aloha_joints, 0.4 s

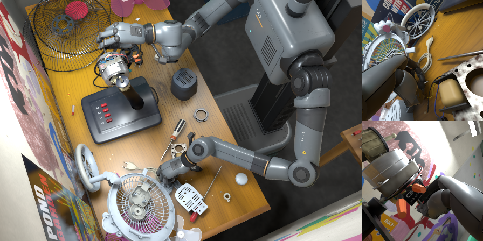R joints 35 12 -27 109 -41 -64 40, 662 -102 403, 82 -24 -51, 54 4 84, 1, tips 17 38 123, 24 55 124, 6 56 124, -14 43 56. L joints 17 61 -51 108 0 -56 66, 571 283 2, 17 23 -96, -99 3 -17, 0, tips 17 -38 107, 24 -52 109, 6 -44 73, -13 -40 65. Torso joints 594. Base. Camera 675 587 1384, -16 -35 -93, -94 33 4
[0.304, 1.061, -0.898, 1.892, 0.005, -0.970, 1.153, 0.00, 0.017, -0.038, 0.107, 0.024, -0.052, 0.109, 0.006, -0.044, 0.073, -0.013, -0.040, 0.065, 0.603, 0.201, -0.476, 1.900, -0.723, -1.120, 0.698, 0.01, 0.017, 0.038, 0.123, 0.024, 0.055, 0.124, 0.006, 0.056, 0.124, -0.014, 0.043, 0.056, 0.594, 0.000, 0.000, 0.000]

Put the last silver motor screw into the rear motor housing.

[0.305, 1.069, -0.892, 1.925, 0.013, -0.997, 1.149, 0.00, 0.018, -0.040, 0.106, 0.024, -0.050, 0.108, 0.006, -0.044, 0.069, -0.013, -0.040, 0.061, 0.604, 0.199, -0.477, 1.904, -0.723, -1.124, 0.697, 0.00, 0.022, 0.067, 0.109, 0.023, 0.041, 0.118, 0.006, 0.043, 0.117, -0.013, 0.043, 0.056, 0.594, 0.000, 0.000, 0.000]
